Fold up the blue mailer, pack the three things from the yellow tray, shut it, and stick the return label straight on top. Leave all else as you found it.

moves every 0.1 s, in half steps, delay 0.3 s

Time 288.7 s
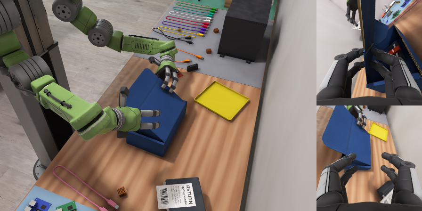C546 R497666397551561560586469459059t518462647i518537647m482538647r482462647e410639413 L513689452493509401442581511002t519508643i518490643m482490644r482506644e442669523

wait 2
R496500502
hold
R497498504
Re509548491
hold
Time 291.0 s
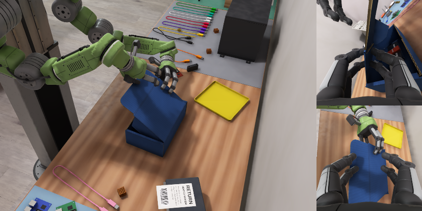C546 R496668445544578544588474460059t518462647i518537647m482538647r482465647e401653433 L513689452493509401442581512002t518509643i518491643m482490644r482506644e443669523

R543556479505500511500r500494501
R546538480514500529500r500494501
R536522482518500536500
R519508488512500525500r500501500 L498498501
R504502496505500511500m500498500r500505500
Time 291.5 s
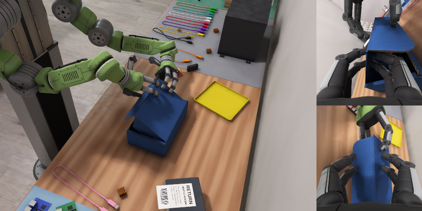C546 R498684445551577540585463462059t518462647i518537647m482538647r482462646e395662434 L513689452493509401442581511002t518510643i518492642m482490644r482506644e443669523

R496502500m500497500r500508500
Rm500496500r500510500
Rr500511500 Lt500483491i500524485m500531481r500469479
Rm500495500r500512500 Lt500493497i500511495m500514494r500486493
Rm500494500r500513500 Lt500501500i500499500m500500501r500500501
